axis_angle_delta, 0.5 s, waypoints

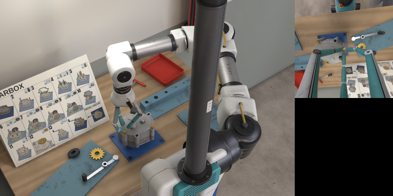R 431 -44 151, 0 0 -100, 55 83 0, 15, tips 0 -14 199, 13 7 200, -12 7 199. Base. Camera -408 406 1342, 56 -37 -74, -54 -84 1

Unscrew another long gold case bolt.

position: 1.3 -1.6 1.6; rotation: 0.00 0.00 -1.00 65.5; thumb: 0.0 0.0 0.1; index: 0.0 0.0 0.0; middle: 0.0 0.0 0.0
base: 0.0 0.0 0.0
